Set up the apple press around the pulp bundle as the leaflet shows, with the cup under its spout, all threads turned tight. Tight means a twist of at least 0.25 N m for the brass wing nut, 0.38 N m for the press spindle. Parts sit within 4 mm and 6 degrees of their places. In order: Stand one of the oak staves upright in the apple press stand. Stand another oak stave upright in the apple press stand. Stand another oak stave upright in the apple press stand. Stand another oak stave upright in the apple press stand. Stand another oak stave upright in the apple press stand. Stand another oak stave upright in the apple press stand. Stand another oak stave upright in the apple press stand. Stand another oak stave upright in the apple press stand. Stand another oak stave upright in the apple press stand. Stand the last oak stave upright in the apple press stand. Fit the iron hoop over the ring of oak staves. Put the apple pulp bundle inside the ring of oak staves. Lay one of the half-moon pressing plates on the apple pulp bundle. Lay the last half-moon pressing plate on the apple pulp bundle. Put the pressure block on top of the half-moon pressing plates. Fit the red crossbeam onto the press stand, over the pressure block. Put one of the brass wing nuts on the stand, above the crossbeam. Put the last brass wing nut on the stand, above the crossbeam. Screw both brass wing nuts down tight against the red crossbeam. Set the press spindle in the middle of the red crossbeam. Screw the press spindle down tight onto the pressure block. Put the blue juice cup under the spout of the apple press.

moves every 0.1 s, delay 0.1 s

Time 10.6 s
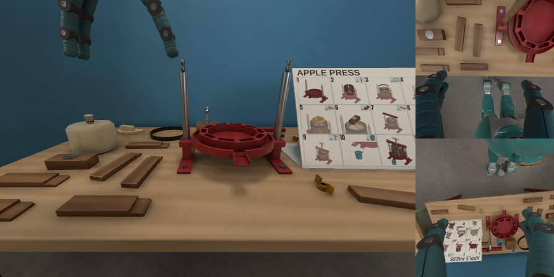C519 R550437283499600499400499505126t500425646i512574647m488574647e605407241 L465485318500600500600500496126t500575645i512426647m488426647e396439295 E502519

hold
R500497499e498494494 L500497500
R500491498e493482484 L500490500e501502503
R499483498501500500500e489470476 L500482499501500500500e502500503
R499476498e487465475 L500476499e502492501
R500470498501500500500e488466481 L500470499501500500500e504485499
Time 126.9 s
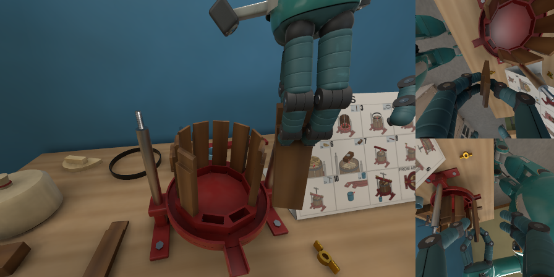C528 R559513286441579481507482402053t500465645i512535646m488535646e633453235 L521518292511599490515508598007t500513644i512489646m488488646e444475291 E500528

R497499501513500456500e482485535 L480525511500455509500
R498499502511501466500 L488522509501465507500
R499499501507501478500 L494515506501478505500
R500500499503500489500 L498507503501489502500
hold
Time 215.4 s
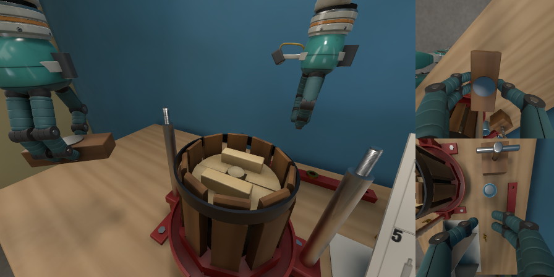C528 R552531329498600497551503586023t500480645i512520647m488519647e603459276 L443529306499600500474500596037t500527645i512472646m488472647e381467267 E500528

R533532517 L551476483500482499500
R532535516501500499500 L549479485500482499500e535489525
R534539517501501499500 L546483488500482500500
R536542517 L545486490499482500500
R529535513 L548490492499481499500
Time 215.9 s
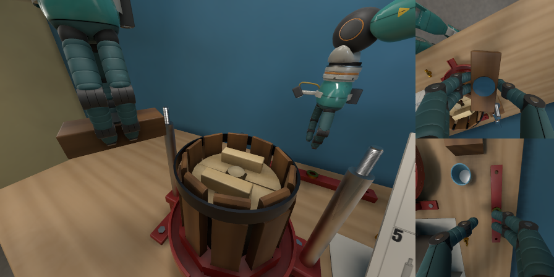C528 R572550339499600498551502586023t500480645i512520647m488519647e605470276 L471516297499600501443499582037t500527645i512472646m488472647e400462281 E500528

R519524508502500499500 L552495495500481499500
R509513504 L556504500501482500500
L557514506500483500500
R501500500500500500500 L544518508500486499500
L527515509501490499500
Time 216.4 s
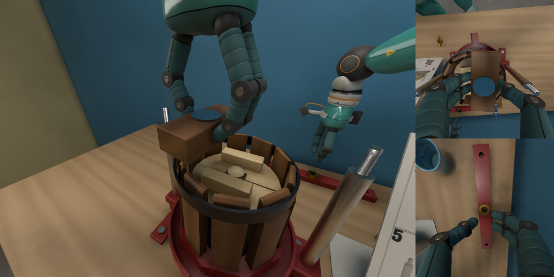C528 R581561343500600500551500586023t500480645i512520647m488519647e603477276 L500517296499600500418499558037t500527645i512472646m488472647e427462290 E500528

R499499500 L512509506501495499500
hold
hold
L500500500
hold
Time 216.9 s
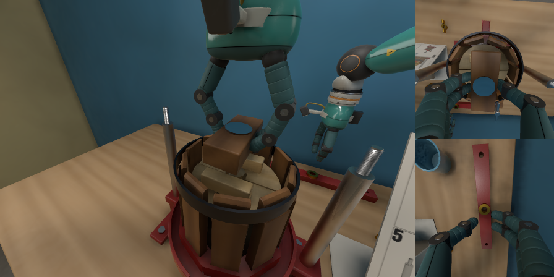C528 R581561343500600500551500586023t500480645i512520647m488519647e603477276 L508521299500600500413499550037t500527645i512472646m488472647e434464291 E500528

hold
R500510500t500493501i500506500m500507500 L500502500499500499500
R501521499t500485501i500515500m500515500 L500504501497500499500
R501531499t500486500 L500506501
R501535500500499500500m500510500 L500507500
R501533499 L500508499
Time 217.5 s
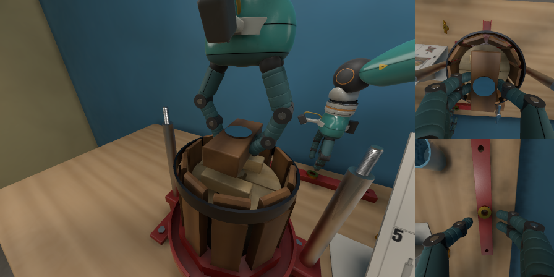C528 R582569343500600500551500586046t500468646i512531647m488531647e601482277 L508523299501600498413502550037t500527645i512472646m488472647e434466291 E500528

R501526499 L500508500
R501517500 L500507500
R500511500 L500505500
R500505500 L500502500t500469487i500528490m500528490
hold
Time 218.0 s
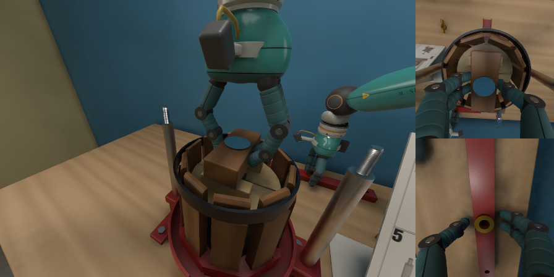C528 R582582342500600499550501586053t500464645i512535647m488535647e596490277 L508527299500600498413501550037t500527645i512472646m488472647e434468291 E500528

L500500500
hold
Rt500504500i500495499m500495499 L500500500500500499500
Rt500512500i500487499m500488499 L500502500
Rt500512500i500488500m500488500 L500504500500500499500
Rt500511500i500489500m500489500 L500505499
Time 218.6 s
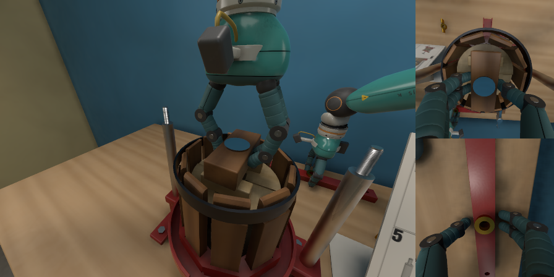C528 R582582342500600500550500586044t500469645i512530646m488530646e596490277 L508527299501600498413502550037t500527645i512472646m488472647e434469291 E500528

Rt500507498i500495499m500495499 L500504500
Rt500518492i500486495m500487495 L500502500
Rt500529486i500478491m500479491
Rt500530485i500476490m500477491
Rt500531485i500475490m500476491
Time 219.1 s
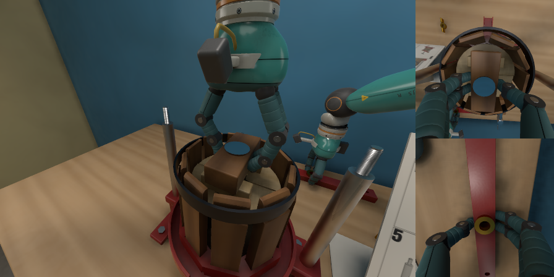C528 R582583342500600500550500586029t500476645i512523646m488523646e596490277 L508529299502600498413503550037t500527645i512472646m488472647e433470291 E500528

hold
hold
R500499501
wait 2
L499502500t500476492i500522493m500522493
Lt500492498i500508498m500508498
Lt500501500i500499500m500499500
Lt500502500i500498500m500498500
Lt500503500i500497500m500497500
Lt500503500i500496500m500496500
Lt500508500i500492500m500492500
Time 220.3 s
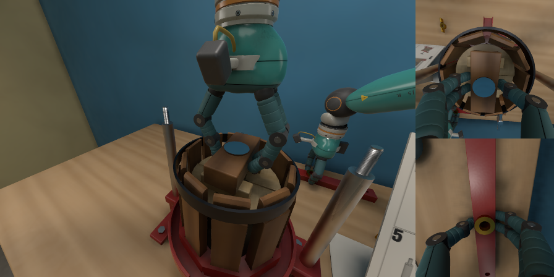C528 R582583342500600500550500586029t500477645i512523646m488523646e596490277 L508529299502600498413503550044t500530645i512469647m488469647e433470291 E500528

Li500494500m500494500
hold
Li500499500m500499500
R500497500 L500499500
R500491500 L500493500
R498481498 L499486500
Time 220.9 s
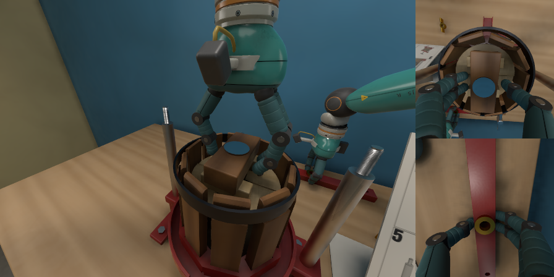C528 R582583342500600500550500587029t500477645i512523646m488523646e596490277 L508529299502600498413503550057t500538645i512463647m488463647e433470291 E500528

R488469492 L495480500
R478458485e519467496 L488478501
R469452479e517464495 L467479505
R463451476e512467496 L446484508
R455448476e504469499 L437490508500500500500
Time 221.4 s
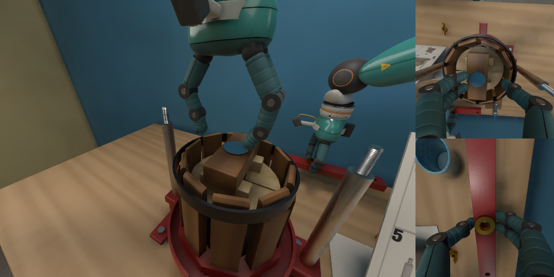C528 R573565337500600500550500586029t500477645i512523646m488523646e604477275 L501519300502600498413503550057t500538645i512463647m488463647e426464290 E500528

R451447479e496471504 L436496506500500501500
R455450485e491475507 L437500503
R460457489499501501500e487480508 L439505501500500501500
R459459492e482481510 L442511501501500501500
R456456493 L446516501
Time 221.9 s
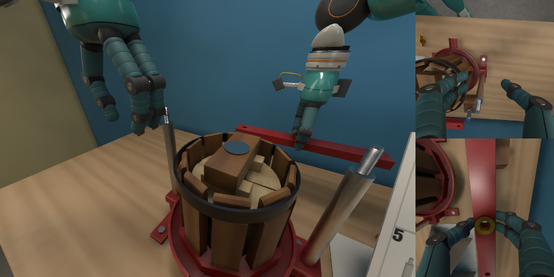C528 R550539327500600500551500586029t500477645i512523646m488523646e603462277 L466517302501600499413502550057t500538645i512463647m488463647e396462279 E500528

R456459492 L460519501500500501500
R457459492 L476517501
R460463489 L490510500
R463469485 L498503500
R466474479
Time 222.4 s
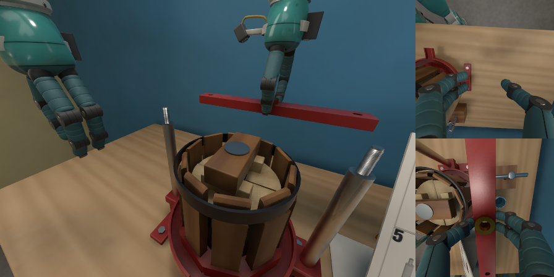C528 R526517322500600499551501586029t500477645i512523646m488523646e590452282 L448525303500600499413501550057t500538645i512463647m488463647e382465268 E500528

R469480471500500500500
R474488461e490487500
R479496455e494489499
R487501462
R494503473
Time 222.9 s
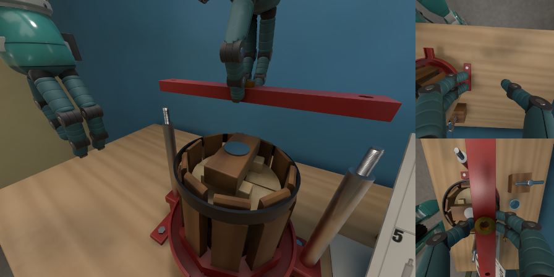C528 R511509305500600500551500586029t500477645i512523646m488523646e582446284 L448525303500600500413500550057t500538645i512463647m488463647e383465268 E500528

R499502487
R500500496 L500500500
hold
hold
hold
hold
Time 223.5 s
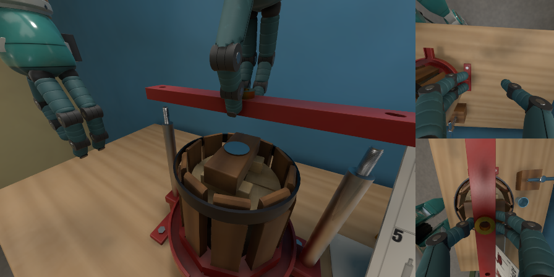C528 R509511297500600499551501586029t500477645i512523646m488523646e582445284 L448525303500600500413500550057t500538645i512463647m488463647e382465268 E500528

hold
R500499500
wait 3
R499501499
R499503499500499500500
R500506499
R500507500t500530486i500474489
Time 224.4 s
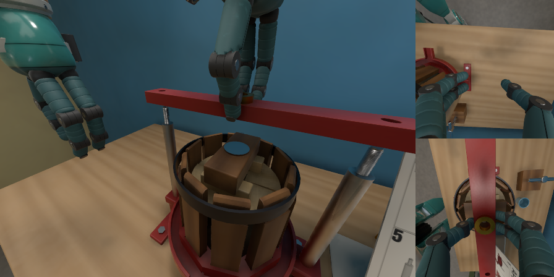C528 R509512297500600499550501586029t500477645i512523646m488523646e582446284 L448525303500600500413500550057t500538645i512463647m488463647e382465268 E500528

R500507500
R499505500
R499505500
hold
hold
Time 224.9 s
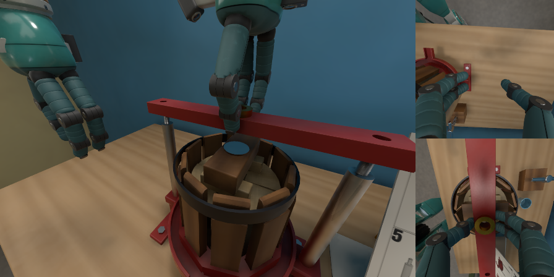C528 R509516297500600499550501586029t500477645i512523646m488523646e582448285 L448525303500600500413500550057t500538645i512463647m488463647e382465268 E500528

hold
R499501500
R499505500
R499509500
R499510500
R499508500
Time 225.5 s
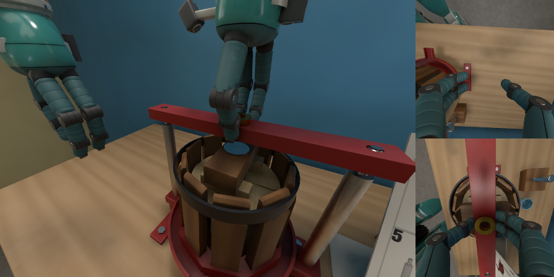C528 R509519297500600499550501586029t500477645i512523646m488523646e582450285 L448525303500600500413500550057t500538645i512463647m488463647e382465268 E500528

R499505500
hold
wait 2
R499501500t500516495i500486496m500487497
Rt500500501i500499500m500499500
Rt500499500i500501500m500501500
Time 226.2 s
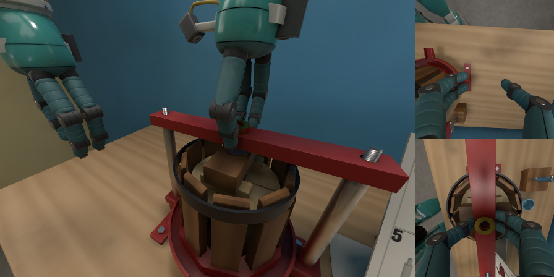C528 R509521297500600499550501586030t500476645i512523646m488523646e582452285 L448525303500600500413500550057t500538645i512463647m488463647e382465268 E500528

Rt500498500i500502500m500503500
Rt500497499i500503500m500503500
Rt500493500i500507500m500507500
Rt500493500i500507500
Ri500505500
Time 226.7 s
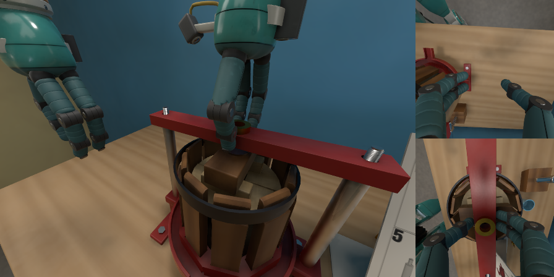C528 R508522297500600499550501586040t500471645i512528647m488528646e582452285 L448525303500600499413500550057t500538645i512463647m488463647e383465268 E500528

hold
Rm500501500
R500497500
R500490500
R501483501
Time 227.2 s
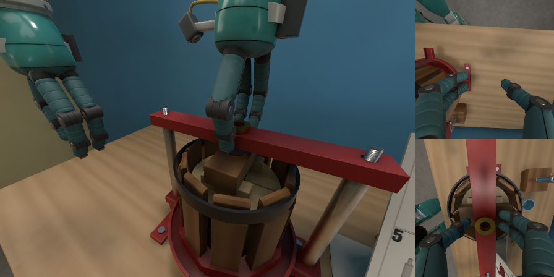C528 R508521297500600499550501586049t500467645i512533647m488533646e582452285 L448525303500600500413500550057t500538645i512463647m488463647e382465268 E500528

R503479503
R512477513500499500500
R526478528500497500500e518490491
R539490533500496500500e526497489
R547509527500495500500e532507487
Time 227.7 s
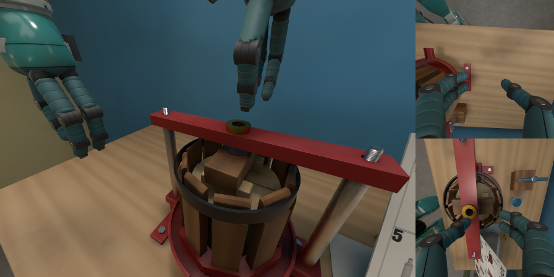C528 R517510305499600499548501588049t500467645i512533647m488533646e587446283 L448525303500600500413500550057t500538645i512463647m488463647e383465268 E500528

R547522519500495500500
R541526512501495500500
R538529508501496499500
R539531507500496499500
R541534506500495500500
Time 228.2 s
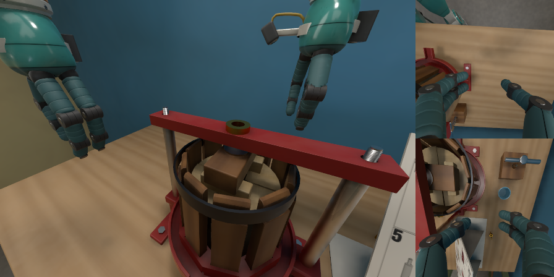C528 R540523313500600500540501592049t500467645i512533647m488533646e603453275 L448525303500600500413500550057t500538645i512463647m488463647e382465268 E500528

R543537504500495500500
R544539501500496500500
R543538497500496500500e521511482
R541537493501495500500
R540536489501495500500
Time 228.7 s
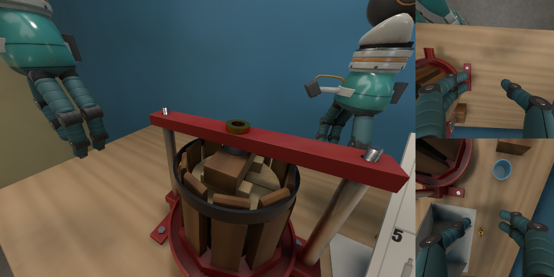C528 R564543314499600499532501595049t500467645i512533647m488533646e615461266 L448525303500600500413500550057t500538645i512463647m488463647e382465268 E500528

R541536485500496500500
R540535481500496500500
R539534476500496500500
R538534471500495500500
R531528473500496500500
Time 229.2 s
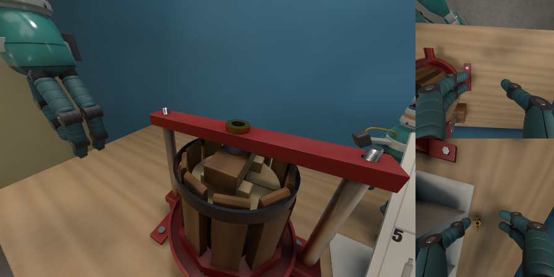C528 R586563303499600499523501597049t500467645i512533647m488533646e626466254 L448525303500600500413500550057t500538645i512463647m488463647e382465268 E500528

R522519480500498500500
R512510488500499499500
R504504495
R501501499500500500500
R500500500
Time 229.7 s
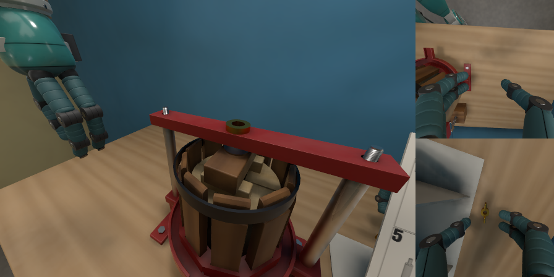C528 R594570295500600499520501598049t500467645i512533647m488533646e630468246 L448525303500600500413500550057t500538645i512463647m488463647e382465268 E500528

hold
R500505500500502500500t500504500i500495500m500495500
R501514499500506500500
R502521499500507500500t500504500i500495500m500495500
R502523500501505500500t500503500e496510507
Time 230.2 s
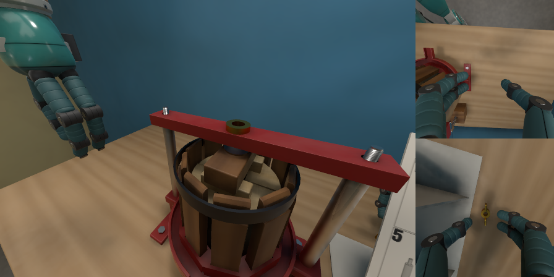C528 R594574295499600499525501597042t500470645i512529647m488529646e630469247 L448525303500600500413500550057t500538645i512463647m488463647e382465268 E500528

R501521500t500511498i500492498m500492498
R500515500500500500500t500503500i500497500m500498500
R500509499t500498501i500501501m500501501
Ri500503501
hold
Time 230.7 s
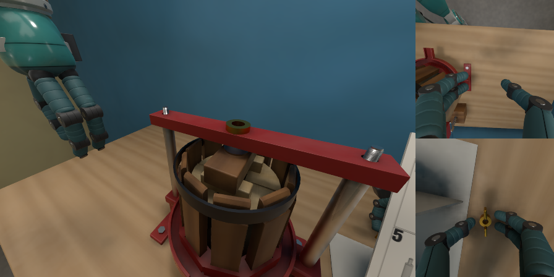C528 R595582295499600499528501596034t500474645i512525647m488525646e628474249 L448525303500600500413500550057t500538645i512463647m488463647e382465268 E500528

Ri500502500m500502500
Ri500501500
Rt500509500i500491500m500491500 Lt500495500i500505500m500505500
Rt500512500i500488500m500488500
Rt500513500i500488500m500488500 Lt500495500i500505500m500505500
Rt500506498i500495498m500495498 Lt500495500i500505500m500505500
Rt500518492i500486495m500486495 Lt500495500i500505500m500505500
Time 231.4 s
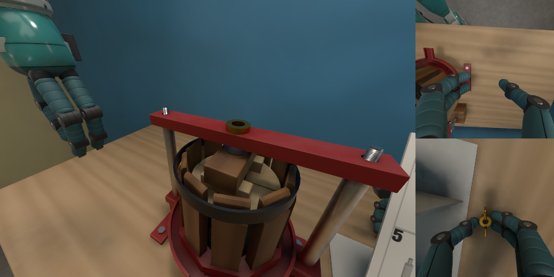C528 R595582295499600500528501596017t500483646i512517647m488517647e628474249 L448525303500600500413500550049t500533645i512467647m488467647e382465268 E500528

Rt500528485i500478490m500478490 Li500503499m500503499
Rt500529484i500476489m500477490 Lt500488497i500510498m500510498
Rm500478490 Lt500496499i500503499m500504499
R500495500i500476489 L506498498500506500500t500502501i500500501m500500501
R500488500t500524486i500478490m500480491 L517495495500517500500m500497501
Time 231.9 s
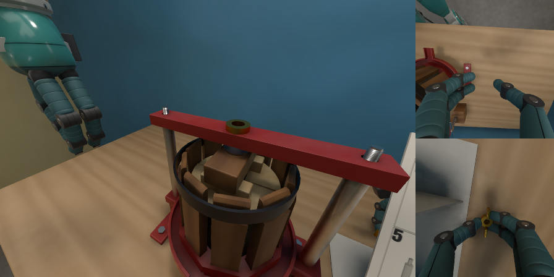C528 R595582295499600499528501596008t500488644i512514646m488513645e628474249 L448525303500600500413500550030t500523644i512476645m488476646e382465268 E500528

R499474501t500519491i500483493m500485494 L530491492500529500500i500498501
R497457503t500518491 L541488489500538500500
R496444505 L545486487500543500500e532495524
R495437506t500519490i500482492m500484493 L545486486500545500500
R494435506t500522488i500480491m500481491 L545487486500545500500
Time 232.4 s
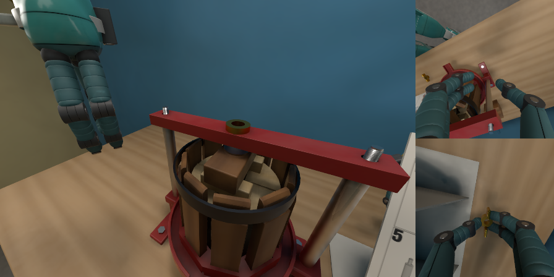C528 R594564296499600500528500596009t500488644i512514646m488513646e631464245 L465520298500600499455500589037t500528646i512474647m488473647e394464278 E500528

R494437506t500525486i500477489m500479490 L545487487500545500500
R495439506t500526485i500476489m500478490 L545487487500545499500
R495439506 L545487487500545499500
R494438506e497479496 L545486487500545500500
R494436507i500477489m500479490 L545486487500545500500
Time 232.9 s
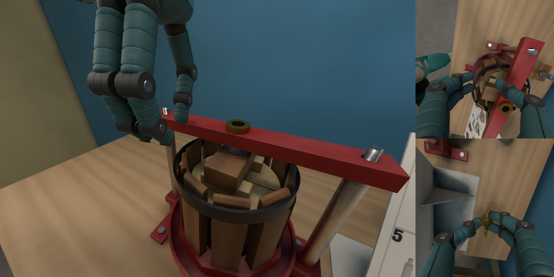C528 R591529299499600500528500596008t500488644i512514646m488512646e631452239 L490513291500600499538501592037t500528646i512474647m488473647e417462288 E500528

R495445506 L546486487500544499500
R496461503 L546486486500545499500
R498479502t500525486m500480490 L539489488500539500500
R499492501t500520490i500481492m500484493 L528492491500527500500
R500499500t500516492i500484493m500487494 L516495495500515499500
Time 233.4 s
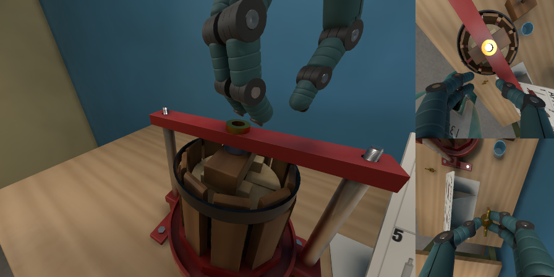C528 R589504302499600500528500596008t500488644i512514646m488512646e630445239 L514505284499600499594501534038t500528646i512473647m488473647e442458291 E500528

L506498499500506499500
Rm500486494
R500500501
Rt500518492
B500501497
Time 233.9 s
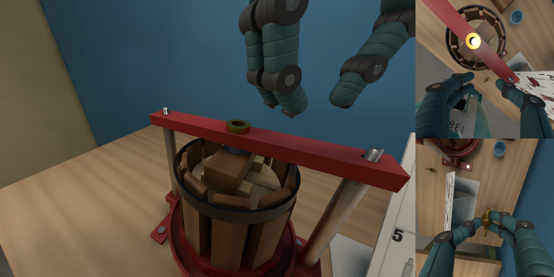C528 R589504302499600499528501596009t500487644i512514646m488513646e630445239 L518504283499600499598501521038t500528646i512473647m488473647e446458291 E500528

B498504489
B496507477
B495511464
L499499498 B493515453
B492518444
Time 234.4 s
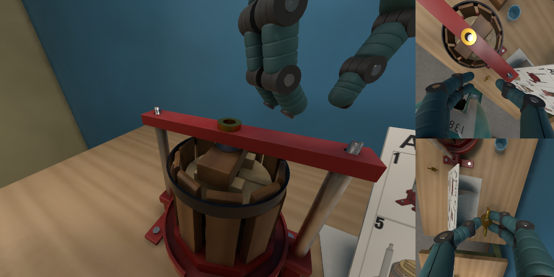C528 R589504302499600499528501596009t500487644i512514646m488513646e629445239 L518504283499600499598501522038t500528646i512473647m488473647e446458291 E500528

Rt500517492m500487494 B491520437
B490522431
B490523426
B490524424
B490524425
